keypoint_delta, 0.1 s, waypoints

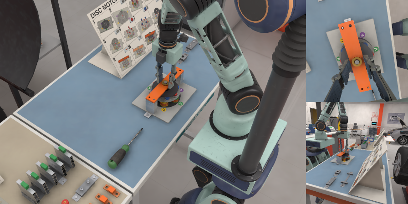R 58 943 956, 0 100 0, 82 0 -57, 39. Base. Camera 1039, 1 75 67, 100 -1 0

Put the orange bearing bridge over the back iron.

R500502500507500494492500505 B500500500
